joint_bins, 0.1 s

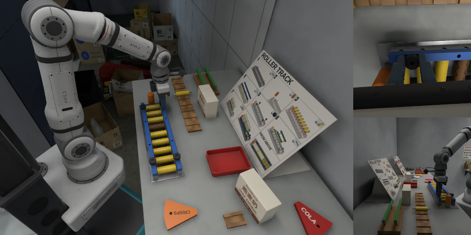R joints 18 4 124 0 52 -157, 424 -117 66, 0 0 -100, -66 -76 0, 23. Torso joints 360. Base. Camera -152 -588 683, 60 41 -69, 56 -83 -1

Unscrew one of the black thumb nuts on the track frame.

128 128 128 129 127 127 32 128 128 128 128
